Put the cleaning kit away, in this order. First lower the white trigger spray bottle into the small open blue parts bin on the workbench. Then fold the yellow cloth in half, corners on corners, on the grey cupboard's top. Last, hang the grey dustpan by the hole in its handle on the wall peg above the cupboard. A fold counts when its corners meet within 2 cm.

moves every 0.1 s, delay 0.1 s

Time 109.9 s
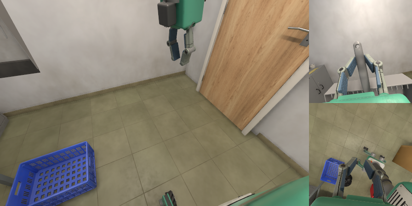C544 R519536330514599510556500417022e577454278 L374481338467489594594500533023e349532229

B511500501
B517500501
B523500501
B529500501
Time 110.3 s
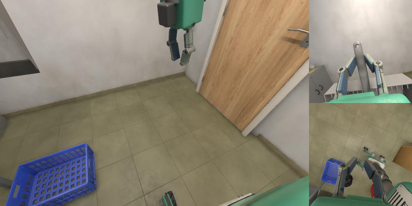C544 R519536330515598510556500417022e577454281 L374481338467489594594500533023e350532231

B536499500
B541499500
B546500500
B551500501
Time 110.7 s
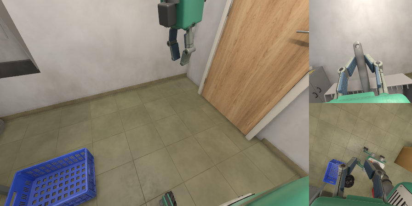C544 R519536330515598510556500417022e577454282 L375481339467489594594500533023e349532233

B556500501
B559500501
B563500500
B567499500
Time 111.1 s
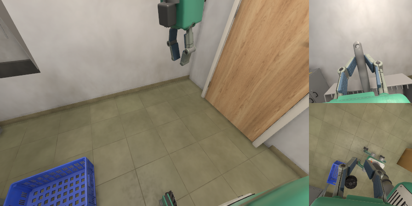C544 R519536330515598510556500417022e578454279 L375481339467489594594500533023e350532230

B570499501
B573499501
B575499501
B577499501
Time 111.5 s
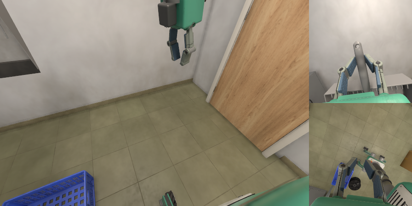C544 R519536330515598510556500417022e577454283 L375481339467489594594500533023e349532234

B578500501
B579500500
B579500500
B579499501
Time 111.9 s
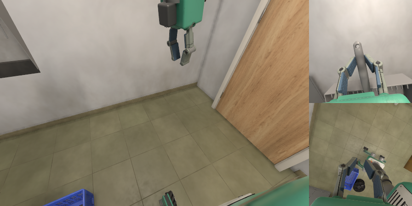C544 R519536330515598510556500417022e576454283 L375481338467489594594500533023e349532234

B578499501
B577499501
B575499501
B574499501
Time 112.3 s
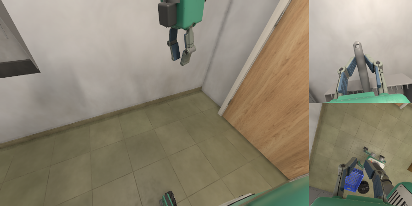C544 R519536330515598510556500417022e577454282 L375481338467489594594500533023e349532233

B571500501
B568500500
B564500500
B561499501
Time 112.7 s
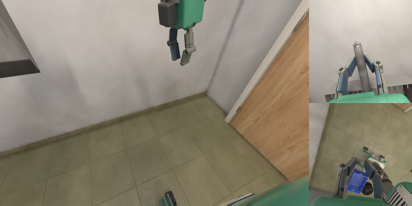C544 R519536330515598510556500417022e577454282 L375481338467489594594500533023e349532233

B556499501
B552499501
B547500500
B543500500
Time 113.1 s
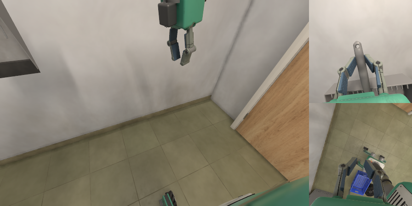C544 R519536330515598510556500417022e577454281 L375481338467489594594500533023e349531232

B537500500
B531500501
B525500500
B520500500
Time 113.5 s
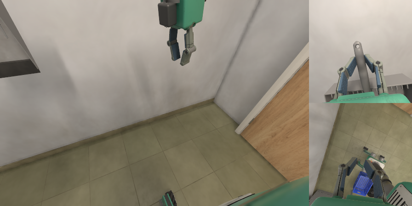C544 R519536330515598510556500417022e578454278 L375482338467489594594500533023e350532229

B513500500
B507500500
B503500502
B504500506
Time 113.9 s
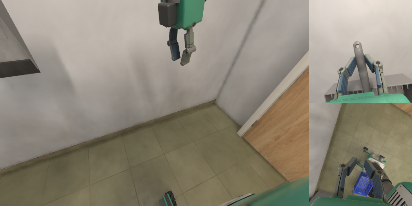C544 R519536330515598510556500417022e578454279 L375481338467489594594500533023e350532230

B507500513
B512500520
B516500527
B520500534
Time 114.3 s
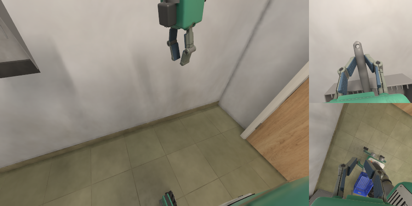C544 R519536330514598510556500417022e577454281 L375481338467489594594500533023e349532229

B524501541
B528501547
B531501553
B535502559
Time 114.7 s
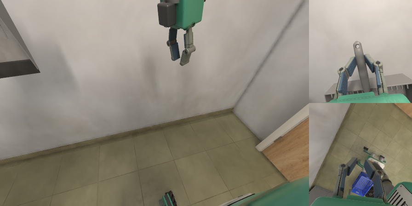C544 R519536330515598510556500417022e576454282 L374481338467489594594500533023e349532228

B538502564
B541503569
B543503574
B545503577
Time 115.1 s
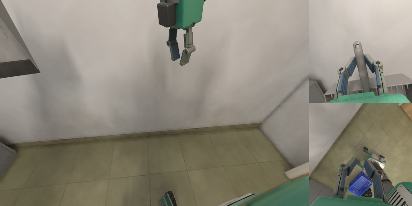C544 R519536330514598510556500417022e575454283 L374481338467489594594500533023e348532228

B547503580
B549504584
B551504587
B552504589
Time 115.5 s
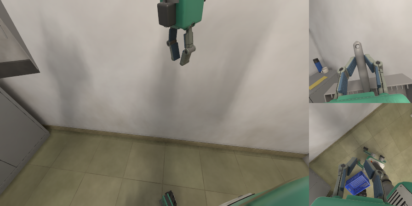C544 R519536330514598510556500417022e574454283 L374481338467489594594500533023e348532227

B553504590
B552504590
B553504591
B553504591
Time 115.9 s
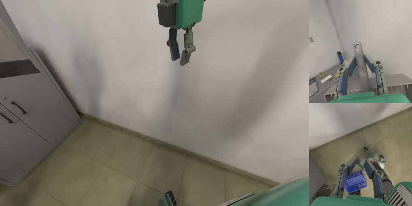C544 R519536330515598510556500417022e574454283 L374481338467489594594500533023e348532227

B553504589
B552504588
B550504585
B548504583
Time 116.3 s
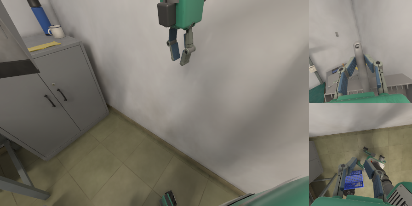C544 R519536330515598510556500417022e574454283 L374481338467489594594500533023e348532227

B546504580
B544503576
B542503572
B540502567
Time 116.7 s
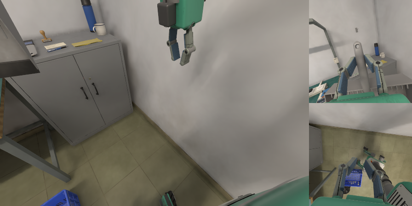C544 R519536330515598510556500417022e575454282 L374481338467489594594500533023e349532228

B537502562
B533501556
B529501550
B526501545
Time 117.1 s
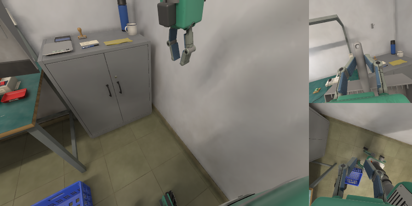C544 R519536330515598510556500417022e578454278 L374481338467490594594500533023e350532229

B522501539
B518501531
B514500524
B510500517
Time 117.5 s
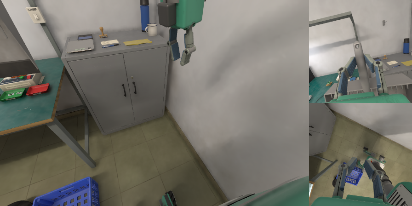C544 R519536330515598510556500417022e577454280 L375481338467489594594500533023e350532229

B506500510
hold
hold
hold
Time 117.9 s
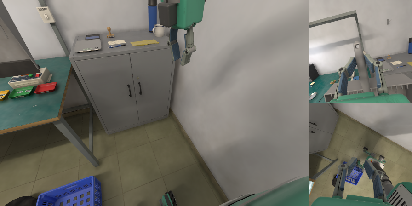C544 R520536330515598510556500417022e578454279 L375481338467489594594500533023e350531230

L505487499498498499500
L508475499496495498500
L514460498495492497500
L516452498494490496500
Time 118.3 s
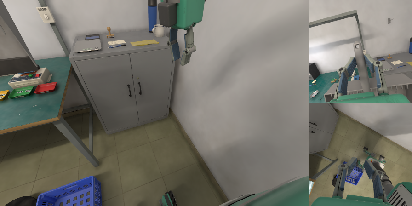C544 R519536330515598510556500417022e578454279 L376476338463494593593500537023e354524236

L518445498493489495500
L518443498492489495500e536451533
L518443497492489495500e541450530
L518444497492489495500
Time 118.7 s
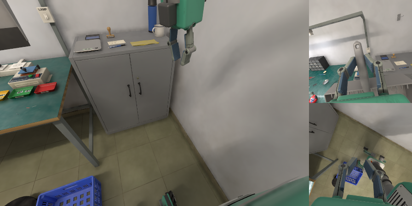C544 R519536330515598510556500417022e578454279 L382454338450507586586499551023e368504249

L518446497493489496500
L516451496494490496500
L512462497495492497500
L508473497497495498500
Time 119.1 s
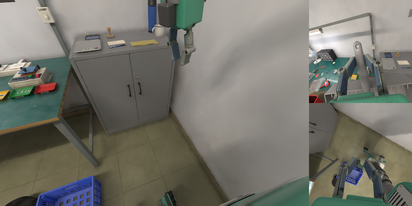C544 R519536330515598510556500417022e577454279 L388434337439520576578500563023e386485254

L504486499499497499500
hold
hold
L500498498
